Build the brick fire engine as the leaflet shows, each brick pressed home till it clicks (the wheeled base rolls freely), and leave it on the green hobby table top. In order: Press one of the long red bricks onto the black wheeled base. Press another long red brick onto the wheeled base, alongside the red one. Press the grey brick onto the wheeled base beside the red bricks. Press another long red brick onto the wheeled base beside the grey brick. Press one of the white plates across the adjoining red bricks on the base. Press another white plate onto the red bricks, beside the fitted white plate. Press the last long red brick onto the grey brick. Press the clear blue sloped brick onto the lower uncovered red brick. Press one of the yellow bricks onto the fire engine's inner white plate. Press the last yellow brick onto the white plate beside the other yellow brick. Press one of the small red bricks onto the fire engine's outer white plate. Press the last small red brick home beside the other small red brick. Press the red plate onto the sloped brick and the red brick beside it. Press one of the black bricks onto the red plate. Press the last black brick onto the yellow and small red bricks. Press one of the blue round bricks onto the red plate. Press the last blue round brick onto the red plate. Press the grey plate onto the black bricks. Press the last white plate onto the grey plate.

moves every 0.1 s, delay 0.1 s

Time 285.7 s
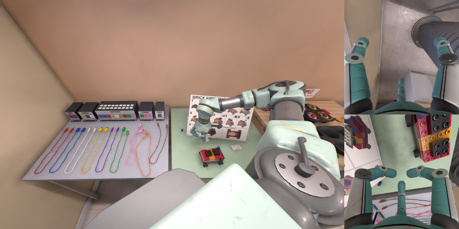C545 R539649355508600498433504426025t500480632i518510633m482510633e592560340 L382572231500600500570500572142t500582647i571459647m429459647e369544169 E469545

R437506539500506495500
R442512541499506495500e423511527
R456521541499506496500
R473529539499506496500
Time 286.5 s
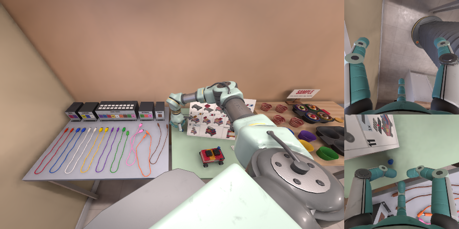C545 R515664381519598493424510435025t500480632i518510633m482510633e555573351 L382573230500600500570500572142t500582647i571459647m429459647e370544168 E469545

R519521510
R512513505
R505506501
hold
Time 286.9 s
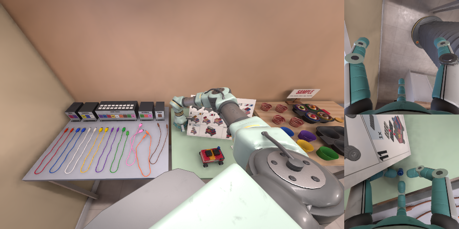C545 R521672385521598492423512438025t500480632i518510633m482510633e554577350 L382573230500600500570500572142t500582647i571459647m429459647e369544168 E469545

hold
R501499499
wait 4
R502499499
hold
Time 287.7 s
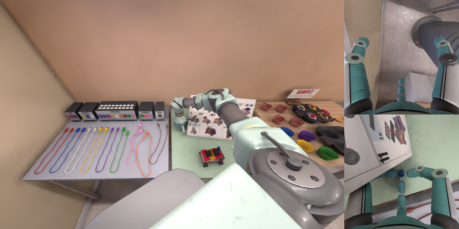C545 R521672385521598493423512438025t500480632i518510633m482510633e554577350 L382573230500600500570500572142t500582647i571459647m429459647e369544168 E469545

hold
hold
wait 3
R500501500504495500500
R500504500508490500500
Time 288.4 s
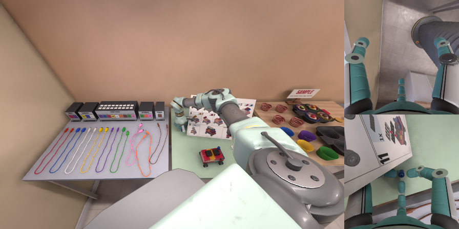C545 R521672385521598494423512437025t500480632i518510633m482510633e555577350 L382573230500600500570500572142t500582647i571459647m429459647e369544168 E469545

R500509499512485500500
R500512499512485500500
R500512499509489500500
R499509500
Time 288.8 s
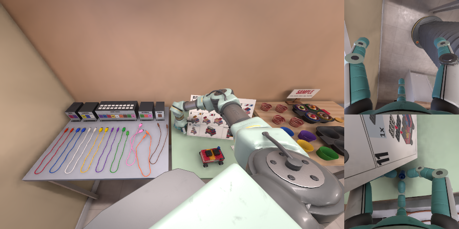C545 R521676385521597509434521428025t500480632i518510633m482510633e558578349 L382573230500600500570500572142t500582647i571459647m429459647e369544168 E469545

R500505500
hold
hold
Rt500505500i496498500m504498500
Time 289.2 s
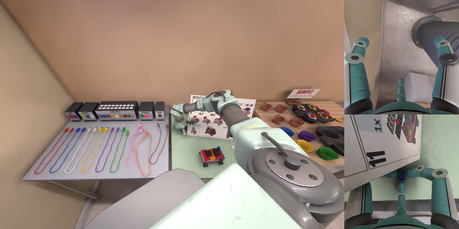C545 R521678386521597511435522427025t500480632i518510633m482510633e557579349 L382573230500600500570500572142t500582647i571459647m429459647e369544168 E469545

Ri495497500
Rt500505500m504498500
Rt500504500i495497500m504497500
Rt500504500i495497499m504497500
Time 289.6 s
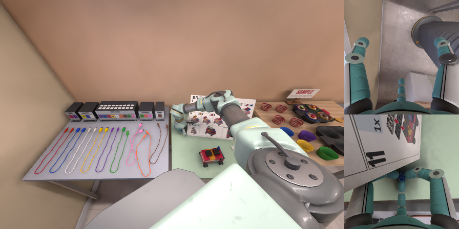C545 R521678386521597511435522427014t500485633i513508633m487508633e557579349 L382573230500600500570500572142t500582647i571459647m429459647e369544168 E469545

Rt500498500i500500499m504497500
Rt500501498i497498497m502499498
Rm502499497
R500498499
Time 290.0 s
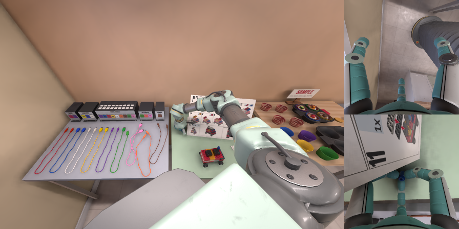C545 R521678386521597511435522427013t500485632i513507633m488507633e557579349 L382573230500600500570500572142t500582647i571459647m429459647e369544168 E469545

R497493498
R493485496499501501500
R486472491498503500500
R482461485496505500500
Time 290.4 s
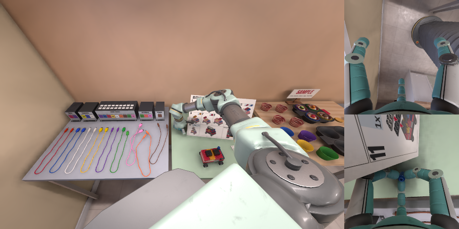C545 R519674384520597510435521427013t500485632i512507632m487507632e557577349 L382573230500600500570500572142t500582647i571459647m429459647e369544168 E469545

R481452478495506500500
R486449474494507500500
R497453472494508500500
R509462473494508500500
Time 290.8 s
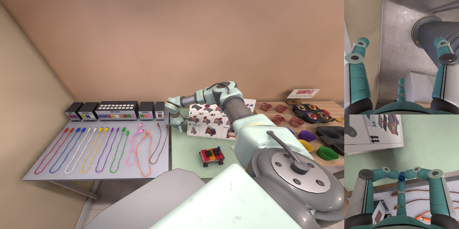C545 R513658377521598503429517432013t500485632i512507632m487507632e559567351 L382573230500600500570500572142t500582647i571459647m429459647e370544168 E469545

R523476475494508500500
R532488479494507500500
R531496484
R524498489497503500500
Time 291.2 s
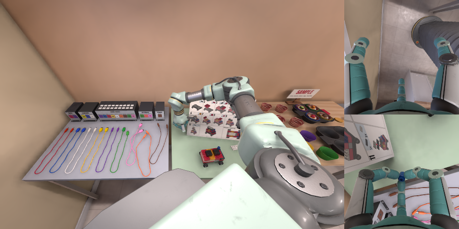C545 R521652369521598495424513437013t500485632i512507632m487507632e569563350 L382573230500600500570500572142t500582647i571459647m429459647e369544168 E469545

R514499494
hold
hold
hold
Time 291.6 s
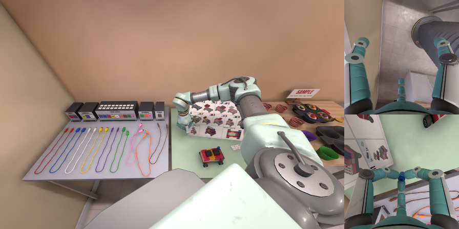C545 R525652368521598493423512437013t500485632i512507632m487507632e572563349 L382573231500600500570500572142t500582647i571459647m429459647e369544168 E469545

R501499499
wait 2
B499499501
B495495506
B488489513
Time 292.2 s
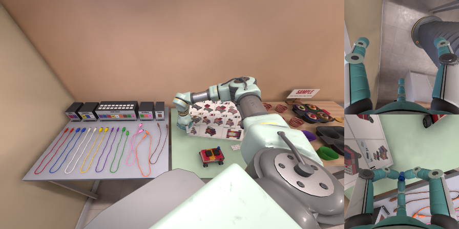C545 R525652367521598493423512437013t500485632i512507632m487507632e572563349 L382573230500600500570500572142t500582647i571459647m429459647e370544168 E469545

B481482520
B475476526
B470471533
B465465539
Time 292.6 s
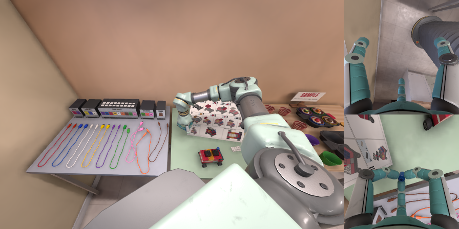C546 R526652367521598493423512437013t500485632i512507632m487507632e575563349 L383573230500600500570500572142t500582647i571459647m429459647e374544166 E469545

B460460544
B456456549
B453453553
B451449556
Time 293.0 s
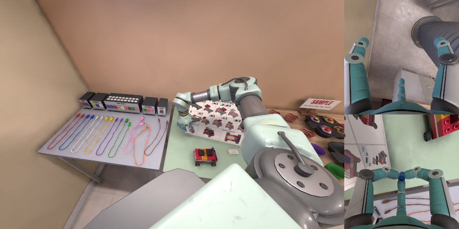C545 R525652367521598493423512437013t500485632i512507632m487507632e574563349 L382573230500600500570500572142t500582647i571459647m429459647e374544165 E469545

Ri498497499 B449447558
B447445560
B446445561
B446444561
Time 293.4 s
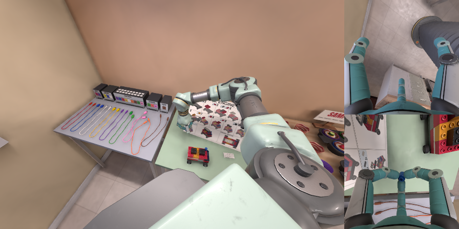C545 R525652368521598493423512437013t500485632i513506633m487507632e573563350 L382573231500600500570500572142t500582647i571459647m429459647e375544165 E469545

B447446560
B449447558
B452450555
B455453552
